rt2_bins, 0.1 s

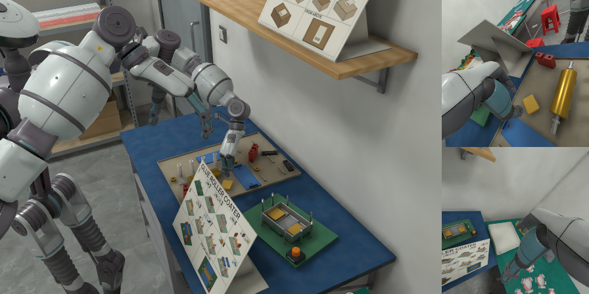R 636 -106 646, 0 0 -100, 100 0 0, 119, tips 21 -14 152, 30 130 154, 6 130 155. L 528 427 103, 1 -1 -100, -11 99 -1, 22, tips 21 -28 153, 22 -88 155, 8 -54 93. Base. Camera 1058 -808 1118, -34 76 -56, 92 38 -6

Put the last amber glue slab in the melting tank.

0 128 128 128 128 128 128 0 128 128 128 128 128 128 128 128 128 124 127 117 128 128 128 206 128 128 128 128 128 128 128 128 128 128 128 128
